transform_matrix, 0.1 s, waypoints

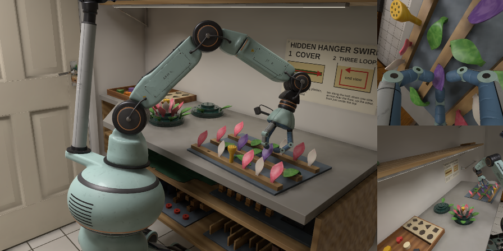R 200 -421 57, -45 12 -88, 85 -24 -47, 24, tips 0 -20 133, 17 10 133, -17 10 132. Base. Camera -830 -818 499, 77 55 -32, 59 -81 2
matrix: 0.269 0.851 -0.452 0.200 0.963 -0.240 0.122 -0.421 -0.005 -0.468 -0.884 0.057; gripper: 0.024; thumb: 0.000 -0.020 0.133; index: 0.017 0.010 0.133; middle: -0.017 0.010 0.132
base: 0.000 0.000 0.000

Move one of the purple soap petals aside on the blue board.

matrix: 0.269 0.851 -0.451 0.200 0.963 -0.240 0.122 -0.421 -0.005 -0.467 -0.884 0.058; gripper: 0.013; thumb: 0.000 -0.014 0.133; index: 0.011 0.007 0.133; middle: -0.013 0.008 0.133
